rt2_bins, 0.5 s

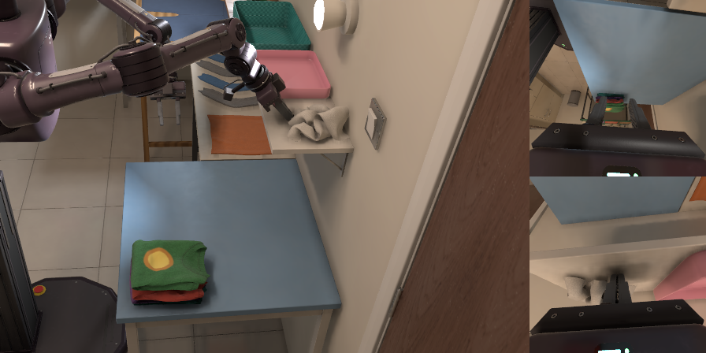R 718 -24 416, 65 0 -76, 0 100 0, 2. L 414 251 209, 5 -67 -74, 100 3 4, 40. Base. Camera 405 -1226 1203, 17 76 -63, 98 -15 9

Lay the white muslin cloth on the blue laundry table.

0 126 128 136 128 128 129 248 128 128 128 128 128 128 163 128 128 128
